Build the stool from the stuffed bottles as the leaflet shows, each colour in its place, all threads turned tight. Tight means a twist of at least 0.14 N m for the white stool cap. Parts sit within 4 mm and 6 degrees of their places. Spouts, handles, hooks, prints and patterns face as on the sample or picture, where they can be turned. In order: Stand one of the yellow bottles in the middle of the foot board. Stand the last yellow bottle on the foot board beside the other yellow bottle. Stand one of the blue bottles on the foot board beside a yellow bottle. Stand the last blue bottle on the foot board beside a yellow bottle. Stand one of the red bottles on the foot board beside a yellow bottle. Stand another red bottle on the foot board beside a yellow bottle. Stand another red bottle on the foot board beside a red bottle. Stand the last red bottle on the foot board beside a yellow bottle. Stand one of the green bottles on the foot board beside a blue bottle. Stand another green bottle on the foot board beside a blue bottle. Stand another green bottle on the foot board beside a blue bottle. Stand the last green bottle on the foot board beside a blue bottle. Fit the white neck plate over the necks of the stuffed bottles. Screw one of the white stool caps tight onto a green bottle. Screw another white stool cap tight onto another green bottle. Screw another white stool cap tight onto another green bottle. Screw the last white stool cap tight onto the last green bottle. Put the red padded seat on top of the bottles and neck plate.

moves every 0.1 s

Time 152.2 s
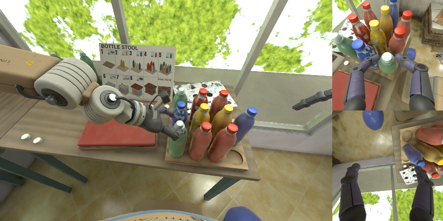C550 R604566302505599514406500534126t500426646i500574647e626496246 L510590312572565524531500405035t500526646i500474647e407527303 E502549

L496487498
L495479498
L495473497
L496476497
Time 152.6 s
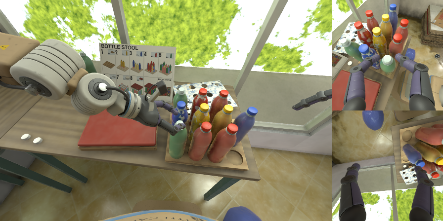C550 R604566302505599514406500535126t500426646i500574647e626496246 L509581311572564524531500405035t500526646i500475647e405521301 E502549

L498483499
L499491499
hold
L499498499
hold
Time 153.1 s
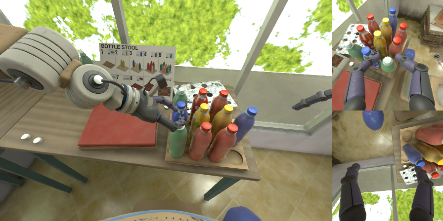C550 R604566302505599514406500535126t500426646i500574647e626496246 L509578311572565524531500405035t500526646i500475647e404518300 E502549

B500500499
B503502491
B507506475
B512509459
